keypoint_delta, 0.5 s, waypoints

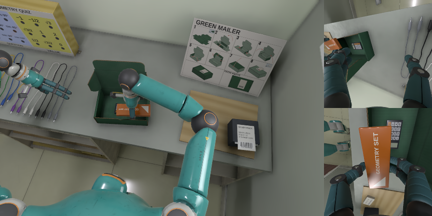R -99 885 401, -1 100 -2, 0 2 100, 49, tips 0 -34 145, 12 32 146, -12 32 146. L -422 832 448, 44 90 -3, -85 42 32, 125, tips 0 72 146, 12 -70 147, -12 -70 146. Base. Camera 1855, 2 91 42, 100 -3 0

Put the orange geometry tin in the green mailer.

R442567552496500516502500486t500523494i500482495m500481495 L500500500496502501504498499t500500500i500500500m500500500 B500500500
